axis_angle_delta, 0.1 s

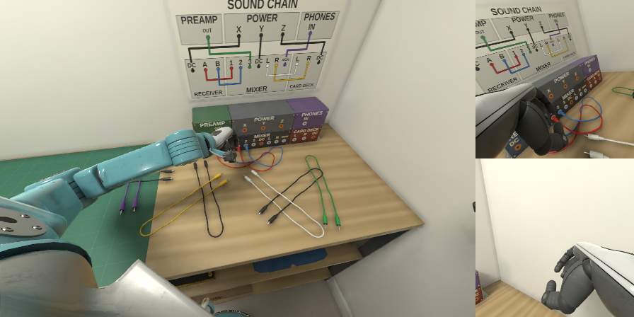R 525 -276 241, 67 47 -58, 71 -63 31, 11, tips 18 29 106, 18 65 107, 6 44 74. L 525 242 119, 38 -28 -88, -90 -32 -29, 12, tips 17 -28 107, 17 -66 108, 6 -44 74. Base. Head 28 45. Camera 153 38 512, 62 33 -71, 47 -88 0

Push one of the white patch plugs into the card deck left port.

right position: 0.0 0.0 0.0; gripper: 1.1; thumb: 0.0 0.0 0.0; index: 0.0 0.0 0.0; middle: 0.0 0.0 0.0
left position: 0.0 0.0 0.0; gripper: 1.2; thumb: -0.1 0.0 0.0; index: 0.0 0.0 0.0; middle: 0.0 0.0 0.0
base: -0.2 0.5 6.7
head: -0.1 0.0
